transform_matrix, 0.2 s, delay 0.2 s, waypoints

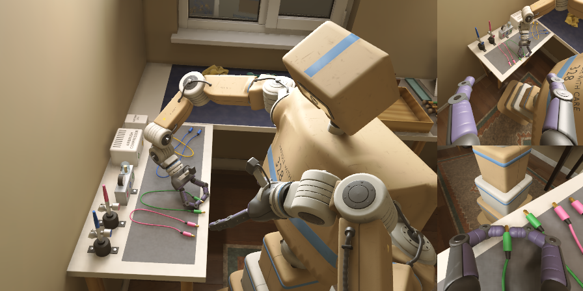R 255 -254 -1, -50 61 -62, 78 62 -1, 5, tips 0 -16 125, 0 6 123. L 268 88 389, 24 -66 -71, -85 -50 18, 126, tips 0 75 146, 0 -74 147. Base. Camera 471 553 945, -24 -74 -63, -96 26 6
right matrix: -0.377 0.782 -0.496 0.255 0.487 0.623 0.612 -0.254 0.788 -0.010 -0.616 -0.001; gripper: 0.005; thumb: 0.000 -0.016 0.125; index: 0.000 0.006 0.123
left matrix: 0.473 -0.846 0.244 0.268 -0.559 -0.503 -0.660 0.088 0.681 0.176 -0.711 0.389; gripper: 0.126; thumb: 0.000 0.075 0.146; index: 0.000 -0.074 0.147
base: 0.000 0.000 0.000

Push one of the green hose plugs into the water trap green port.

right matrix: -0.384 0.783 -0.490 0.256 0.483 0.623 0.615 -0.254 0.787 -0.001 -0.617 -0.006; gripper: 0.000; thumb: 0.000 0.003 0.118; index: 0.000 -0.015 0.112
left matrix: 0.474 -0.846 0.244 0.268 -0.559 -0.503 -0.659 0.089 0.681 0.176 -0.711 0.388
